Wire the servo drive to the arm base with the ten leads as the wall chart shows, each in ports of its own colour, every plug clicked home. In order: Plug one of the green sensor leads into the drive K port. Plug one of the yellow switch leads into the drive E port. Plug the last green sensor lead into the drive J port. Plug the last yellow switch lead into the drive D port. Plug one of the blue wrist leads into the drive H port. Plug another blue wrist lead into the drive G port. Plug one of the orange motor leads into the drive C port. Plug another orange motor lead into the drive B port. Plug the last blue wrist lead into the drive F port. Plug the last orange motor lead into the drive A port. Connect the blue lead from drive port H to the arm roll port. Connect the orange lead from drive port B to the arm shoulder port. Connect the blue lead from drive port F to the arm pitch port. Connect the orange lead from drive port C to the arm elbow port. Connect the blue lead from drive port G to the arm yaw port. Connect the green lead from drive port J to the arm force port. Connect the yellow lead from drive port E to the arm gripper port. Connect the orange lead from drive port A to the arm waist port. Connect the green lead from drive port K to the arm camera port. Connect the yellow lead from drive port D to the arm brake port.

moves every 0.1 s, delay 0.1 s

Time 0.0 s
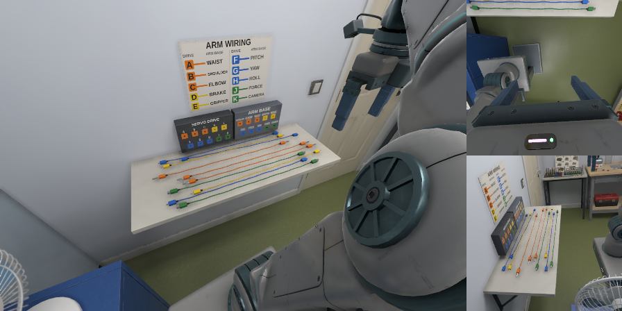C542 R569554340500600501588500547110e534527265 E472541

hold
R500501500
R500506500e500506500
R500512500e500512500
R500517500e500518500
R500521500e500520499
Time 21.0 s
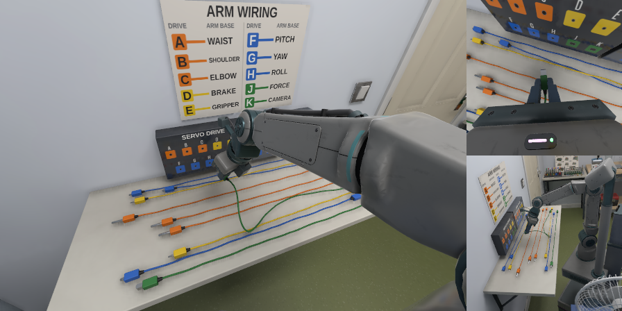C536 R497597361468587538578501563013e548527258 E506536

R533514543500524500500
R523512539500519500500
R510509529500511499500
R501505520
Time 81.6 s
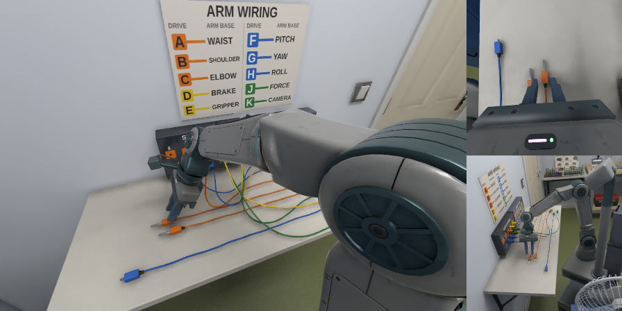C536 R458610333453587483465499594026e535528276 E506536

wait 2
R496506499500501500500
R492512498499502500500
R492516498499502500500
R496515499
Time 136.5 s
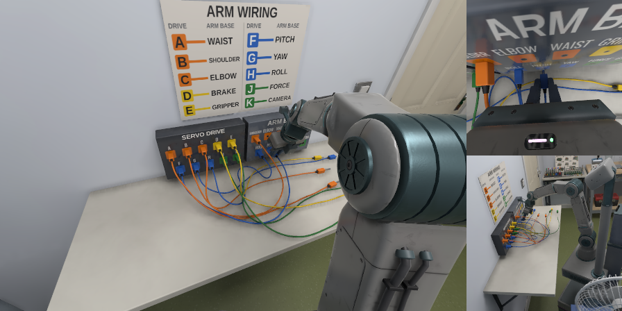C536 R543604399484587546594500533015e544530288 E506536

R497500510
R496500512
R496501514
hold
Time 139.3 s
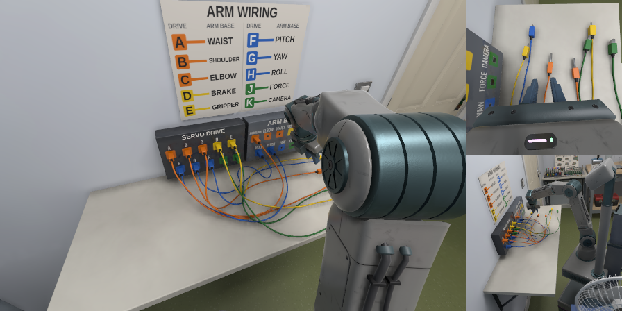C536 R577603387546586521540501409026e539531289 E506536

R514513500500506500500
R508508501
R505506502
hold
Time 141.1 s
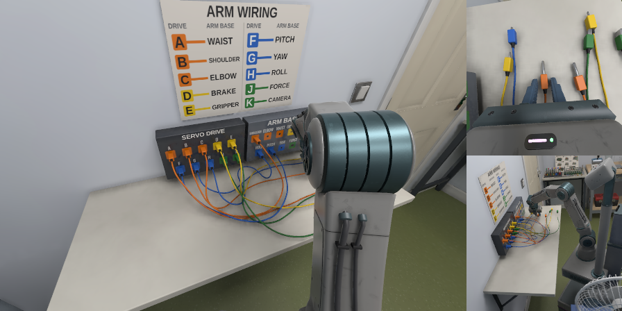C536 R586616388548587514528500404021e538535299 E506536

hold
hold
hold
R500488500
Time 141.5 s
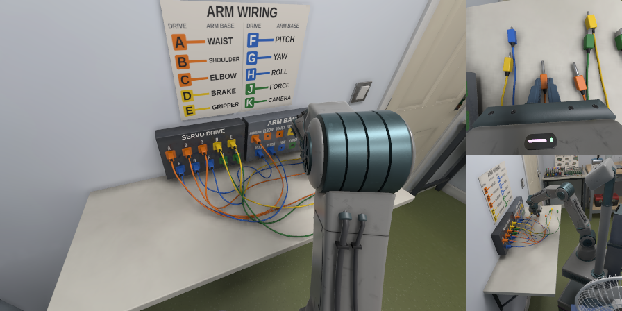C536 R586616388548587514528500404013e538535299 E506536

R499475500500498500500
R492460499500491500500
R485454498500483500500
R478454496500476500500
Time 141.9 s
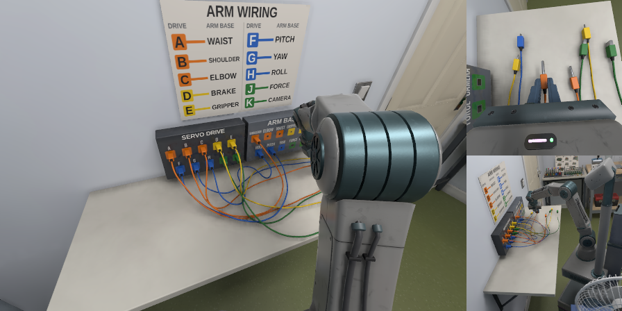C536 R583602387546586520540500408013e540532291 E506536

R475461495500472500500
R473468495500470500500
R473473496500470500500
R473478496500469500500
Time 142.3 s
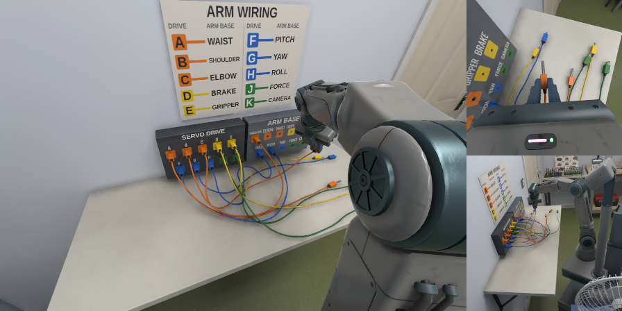C536 R572587385535586537574499432013e543528276 E506536

R473483496500469501500
R472489496500469501500
R472494496500470500500
R473499495501470500500
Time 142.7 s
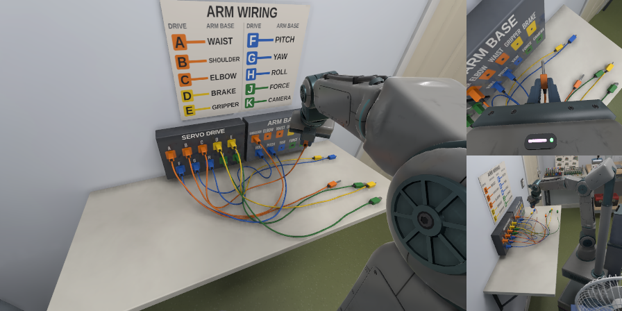C536 R561582384516586548595499470013e545527267 E506536

R473504495500470501500
R472507497500469501500
R471510500500469500500
R471510507500473500500
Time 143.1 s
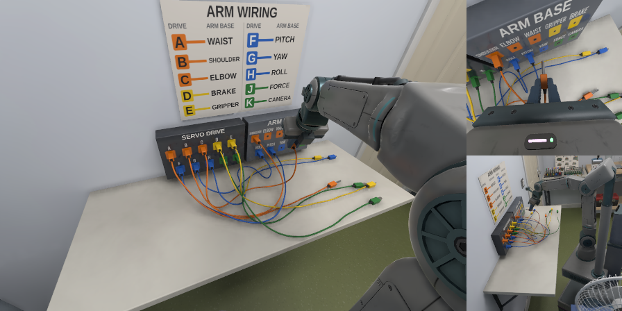C536 R549585382494586551599499514013e546527265 E506536

R474510515500478500500
R481507518500486500500
R489504516
R495501511
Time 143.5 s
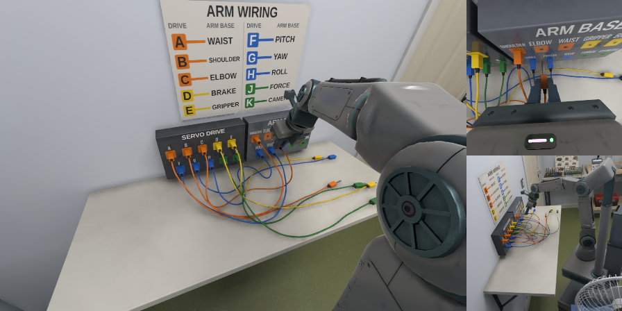C536 R541588388483586548594499534013e544527271 E506536

R497501508
hold
R500500501
hold
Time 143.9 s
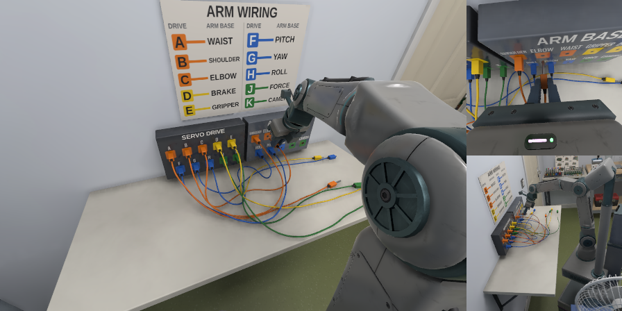C536 R540588391483586548594499534013e543528275 E506536

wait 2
R500499501500500501500
R500499503500501501500
R500499504
R500500504
R499500504
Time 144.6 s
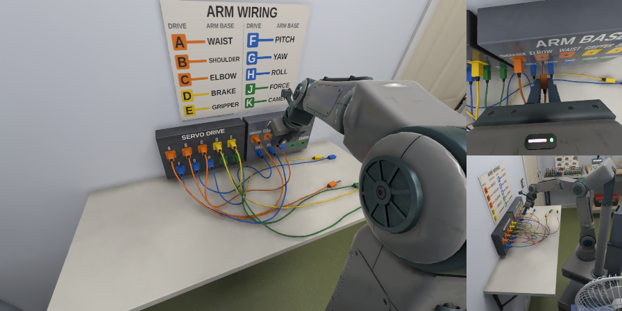C536 R540588392483586549594500533013e543528276 E506536

R498500506
R496499510
R495500513
R496500516
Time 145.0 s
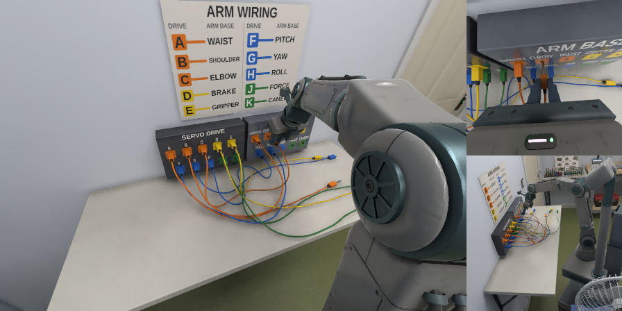C536 R539588394483586548594500534013e542528279 E506536

R496500516
R495500517
R495500518
R495500516
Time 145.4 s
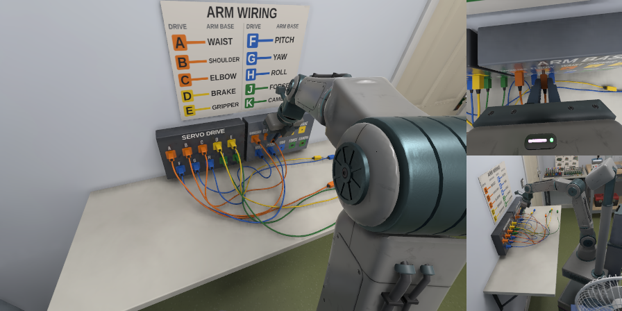C536 R537587400483586547594500534013e540529285 E506536

hold
hold
R500500505
R501500500502501501513
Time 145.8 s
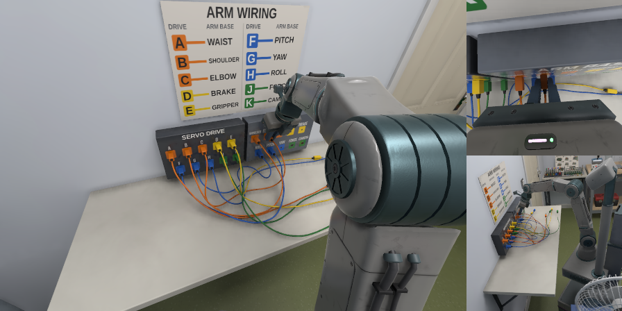C536 R536588401483587547594500534013e540530286 E506536

hold
R501500500
R501500499501500500500
R501498498
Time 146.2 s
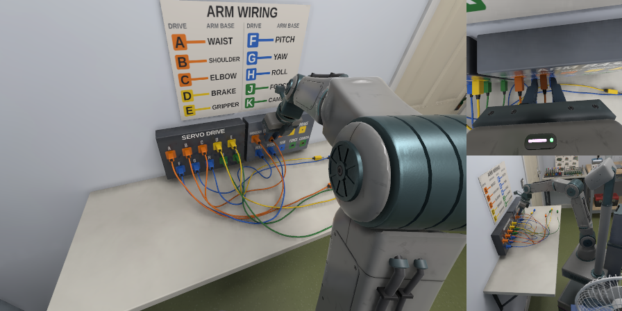C536 R537588401483586548594501533026e540530285 E506536

R503490495
R507481491500503500500
R520475488500511500500
R532476488500520500500
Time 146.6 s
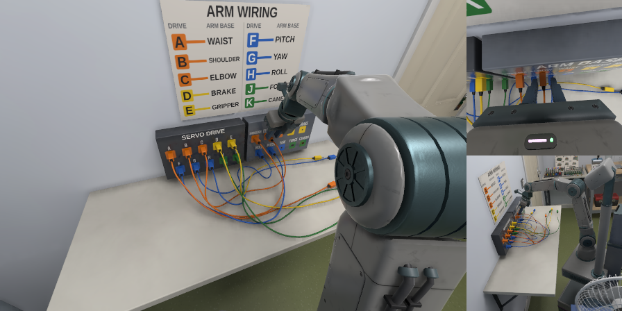C536 R538584399483586549595500532026e541529282 E506536

R540483490500526500500
R542489493500528499500
R543496497499529499500
R542500500499530500500
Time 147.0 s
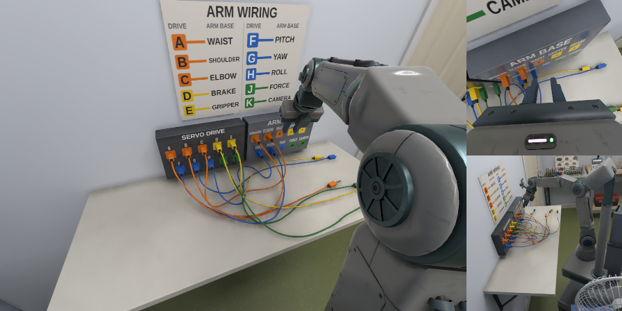C536 R556576394503586551600500494026e543528277 E506536

R542506502500530500500
R540511504500530500500
R539517508500530500500
R537522512500529500500e489509533
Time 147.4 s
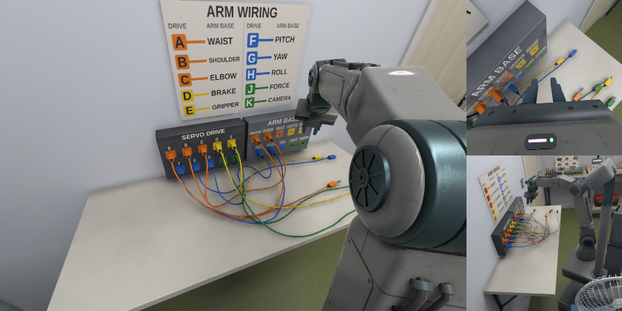C536 R573579395523586545588501453026e542529284 E506536

R536528515500529499500
R534533517499530499500
R536538519499530500500
R537540519500529500500
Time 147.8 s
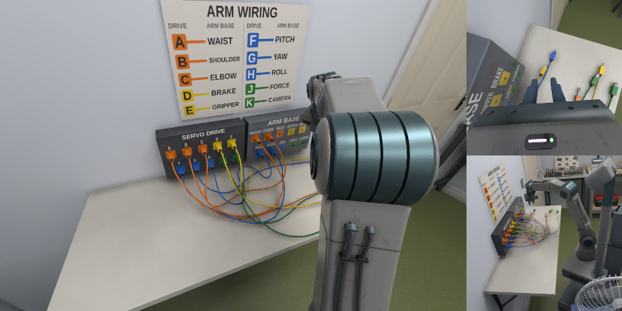C536 R586589401538586533565501424026e538534297 E506536

R534537517500524500500
R529532514500518500500
R521523510501510500500
R513515506501504500500
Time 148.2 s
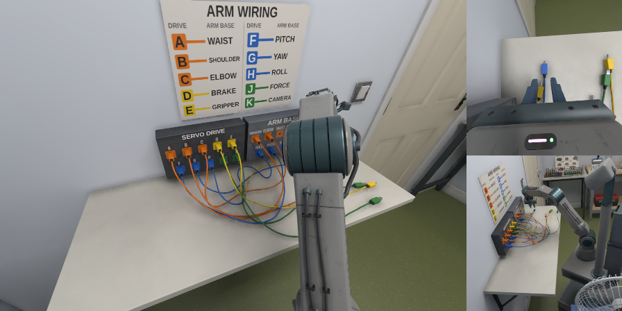C536 R600604408547587517535500406026e537545317 E506536

R507508502
R505505502
hold
R501501500
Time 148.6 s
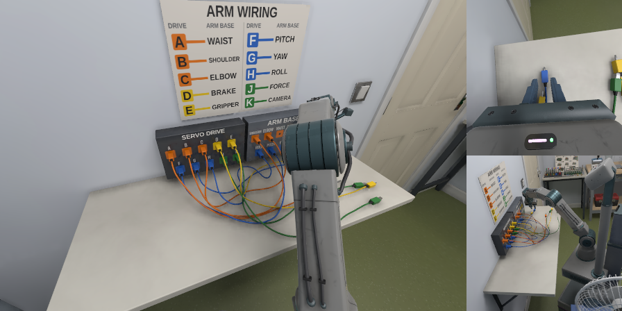C536 R604609410547587516531501405026e539548321 E506536

hold
hold
hold
R504505501499502500500
R508511502
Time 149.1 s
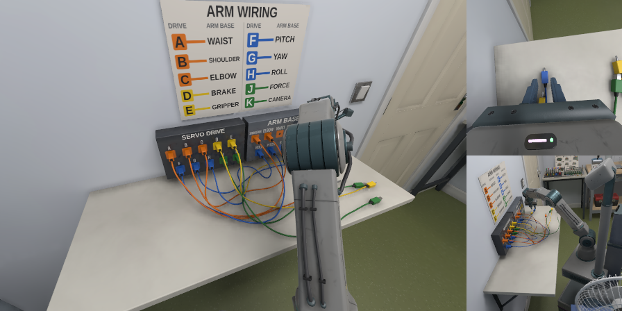C536 R604610410548587516530501405026e539549322 E506536

R508516502499502500500
R504515501
R501510500
hold
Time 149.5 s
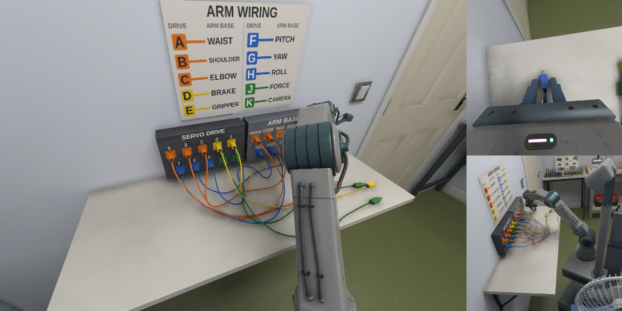C536 R607616410548587514529500404026e539551324 E506536

hold
hold
R500500500499500500474
hold
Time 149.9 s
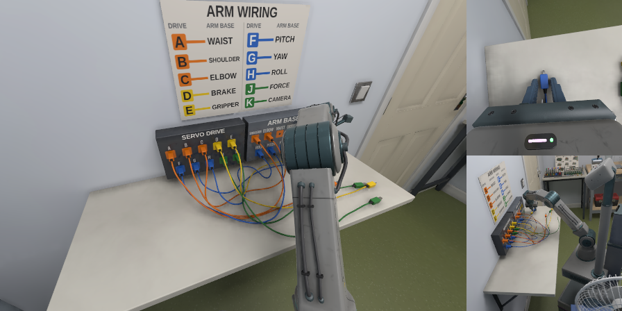C536 R607616410548587514529500404021e539551324 E506536

hold
hold
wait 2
R500489500
R499476499501498500500
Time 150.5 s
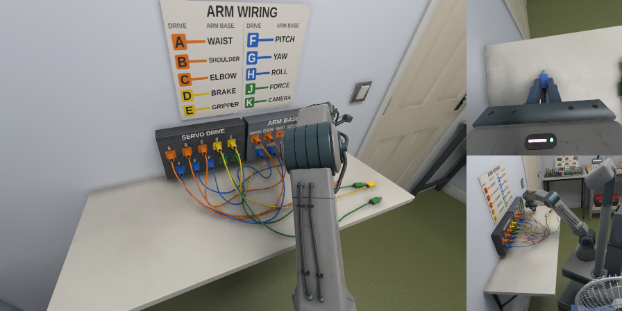C536 R606615410548587513529499404015e539551325 E506536

R491466496501490500500
R481464493500481500500
R473470490500474500500
R470480489500471500500
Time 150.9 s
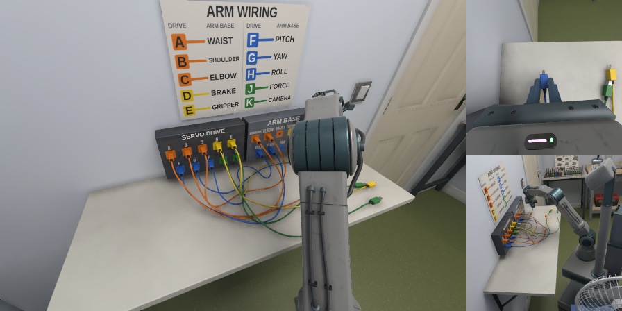C536 R600601408543587525550500414015e540542313 E506536

R470488488500470500500
R469491488500470500500
R469494488500470501500
R469497488500470501500
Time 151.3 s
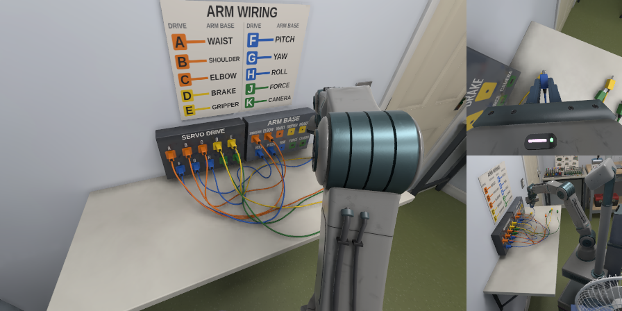C536 R587597403529586541582499443015e542533296 E506536

R470500488500470501500
R469502488500470500500
R469504488500470500500
R469507488500470501500
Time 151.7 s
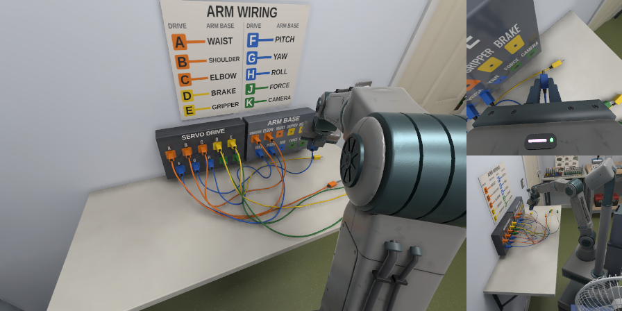C536 R576597399512586549597499477015e545530288 E506536

R469509489500470501500
R468510493500470501500
R468511501500473500500
R472510509500478500500
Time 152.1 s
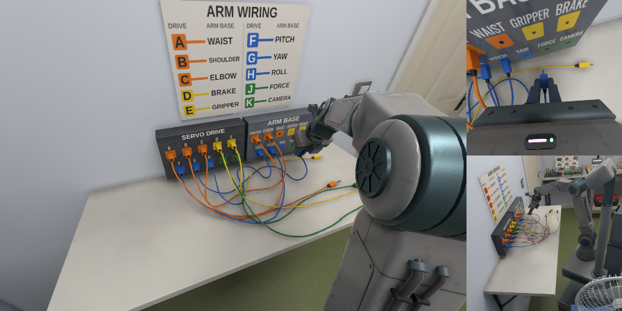C536 R561602395489586549597500523015e546529284 E506536

R480507514500487500500
R489504515
R495502512500499500500
R497500508
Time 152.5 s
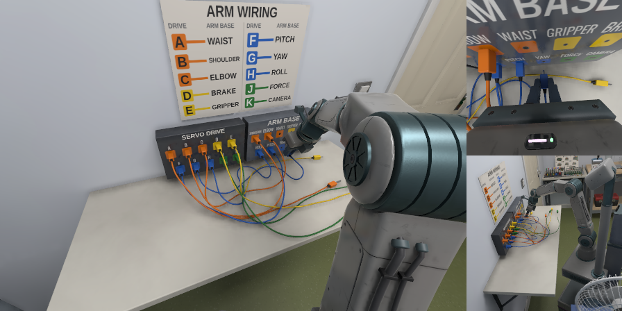C536 R556604400483586547594499535015e546531289 E506536

R499500503
hold
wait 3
R501500502
R501500504499501500500
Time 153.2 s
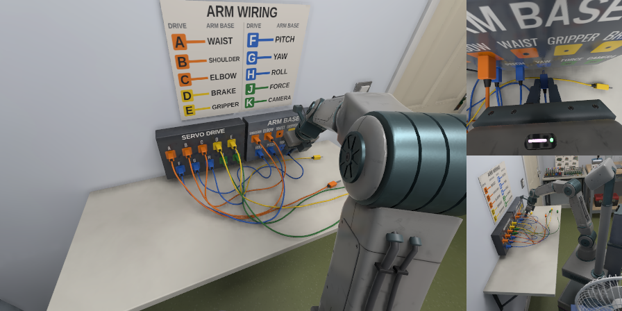C536 R555604402483586547594499535015e546531290 E506536

R501500504
R499500503
R499500504
R498500506
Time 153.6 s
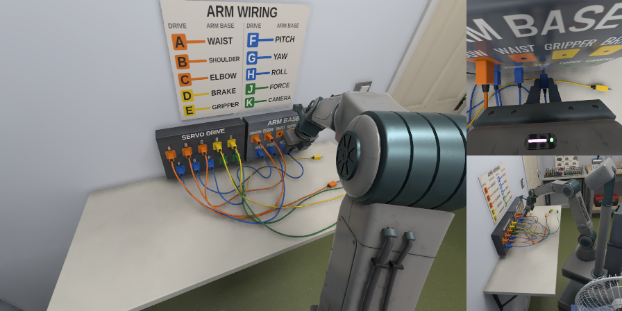C536 R555604404483587547594500534015e546532293 E506536

R497500508
R496500509
R497500513
R496500514
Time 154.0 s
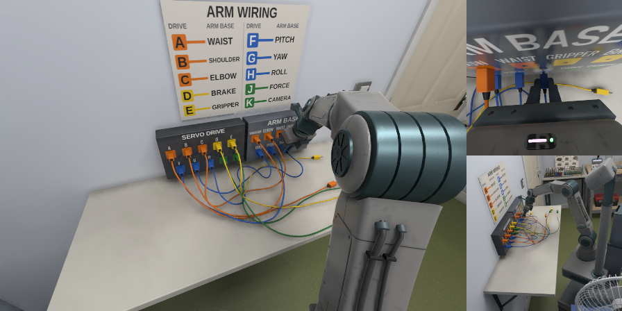C536 R554604406483587545594500534015e546533295 E506536

hold
R498500509
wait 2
R499500505502501500508
R501500501502501500511
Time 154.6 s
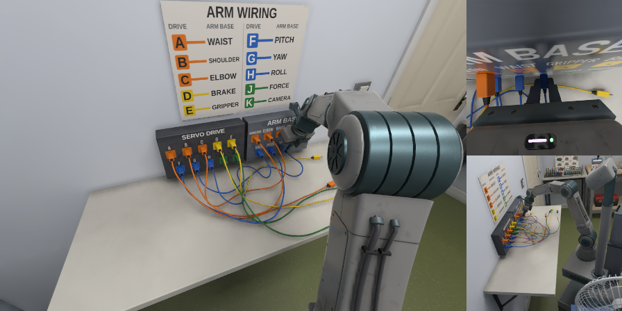C536 R554604407483588545594500534015e546534297 E506536

R501500500
R502499497
R502490494
R506482488500502501500
